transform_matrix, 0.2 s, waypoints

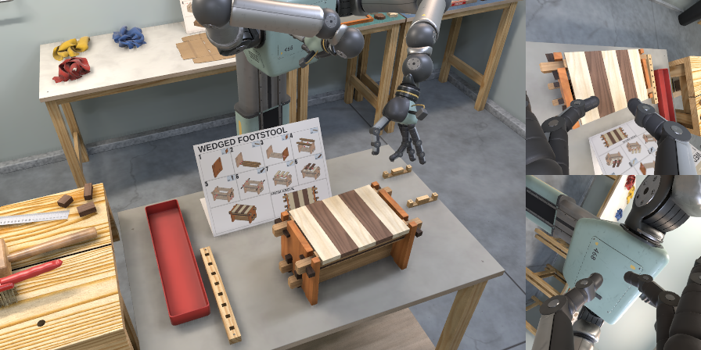R 267 -108 1371, -93 8 -35, -34 -51 79, 27, tips 0 -23 145, 23 101 131, 0 21 146, -23 102 129. L 657 -127 1207, 23 -59 -77, -45 -77 45, 36, tips 0 28 145, 23 -103 129, 0 -26 147, -23 -102 129. Base. Camera 1312 -945 1995, -64 42 -65, 57 82 -3
right matrix: 0.111 -0.339 -0.934 0.267 -0.858 -0.507 0.082 -0.108 -0.501 0.792 -0.347 1.371; gripper: 0.027; thumb: 0.000 -0.023 0.145; index: 0.023 0.101 0.131; middle: 0.000 0.021 0.146; ring: -0.023 0.102 0.129
left matrix: 0.863 -0.449 0.232 0.657 -0.241 -0.769 -0.592 -0.127 0.445 0.455 -0.772 1.207; gripper: 0.036; thumb: 0.000 0.028 0.145; index: 0.023 -0.103 0.129; middle: 0.000 -0.026 0.147; ring: -0.023 -0.102 0.129
base: 0.000 0.000 0.000

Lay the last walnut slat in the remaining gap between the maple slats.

right matrix: 0.109 -0.340 -0.934 0.266 -0.859 -0.505 0.083 -0.109 -0.500 0.793 -0.347 1.371; thumb: 0.000 -0.024 0.144; index: 0.023 0.103 0.128; middle: 0.000 0.022 0.146; ring: -0.023 0.103 0.130
left matrix: 0.846 -0.496 0.194 0.667 -0.319 -0.763 -0.562 -0.146 0.426 0.414 -0.804 1.219; gripper: 0.037; index: 0.023 -0.102 0.129; ring: -0.023 -0.102 0.130
